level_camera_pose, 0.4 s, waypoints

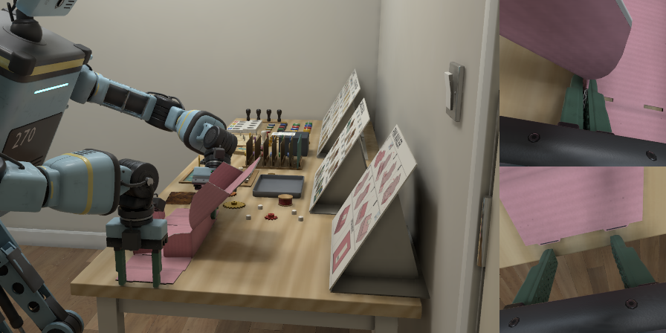R -220 517 1144, 1 100 -1, 99 -1 -15, 60. L -98 494 1489, -9 76 -64, -99 0 15, 3. Base. Camera 533, 0 24 97, 100 0 0
R445629536501600499599499485060 L476624622491576436401500515003 B500500500

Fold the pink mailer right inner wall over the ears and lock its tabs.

R445631536500600499599500485060 L476624622491577436401500515000
